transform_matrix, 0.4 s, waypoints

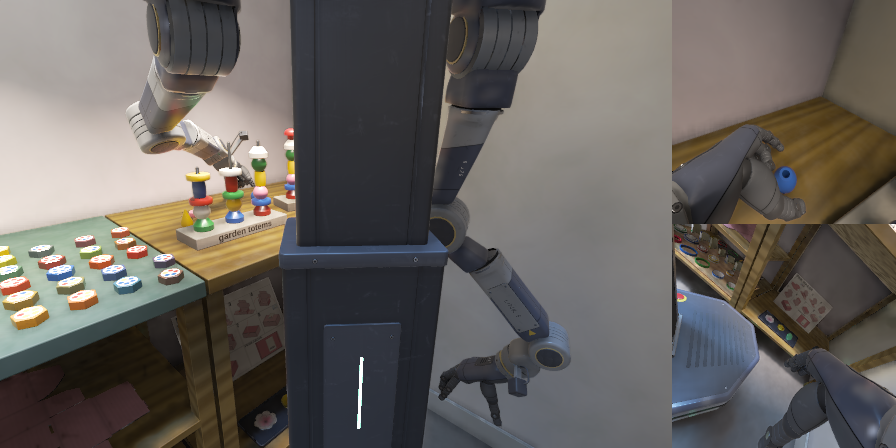R 103 -289 546, 0 0 -100, 65 76 0, 96, tips 15 -12 123, 21 106 124, 4 106 125, -13 107 122, -28 104 102. L 750 251 894, 28 -60 -74, -91 -42 0, 50, tips 15 -2 124, 15 -91 125, 6 -44 74, -10 -41 66, -22 -39 59. Base. Camera -475 50 1172, 94 -7 -32, -7 -100 1
right matrix: -0.759 0.651 0.001 0.103 0.651 0.759 0.000 -0.289 -0.001 0.001 -1.000 0.546; gripper: 0.096; thumb: 0.015 -0.012 0.123; index: 0.021 0.106 0.124; middle: 0.004 0.106 0.125; ring: -0.013 0.107 0.122; little: -0.028 0.104 0.102
left matrix: 0.315 -0.906 0.283 0.750 -0.675 -0.423 -0.605 0.251 0.668 0.000 -0.745 0.894; gripper: 0.050; thumb: 0.015 -0.002 0.124; index: 0.015 -0.091 0.125; middle: 0.006 -0.044 0.074; ring: -0.010 -0.041 0.066; little: -0.022 -0.039 0.059
base: 0.000 0.000 0.000

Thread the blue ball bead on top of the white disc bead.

right matrix: -0.759 0.651 0.001 0.104 0.651 0.759 0.001 -0.289 0.000 0.002 -1.000 0.546
left matrix: 0.315 -0.906 0.283 0.752 -0.675 -0.424 -0.604 0.253 0.667 0.000 -0.745 0.873; gripper: 0.032; thumb: 0.015 -0.015 0.124; index: 0.015 -0.078 0.125; little: -0.021 -0.039 0.059
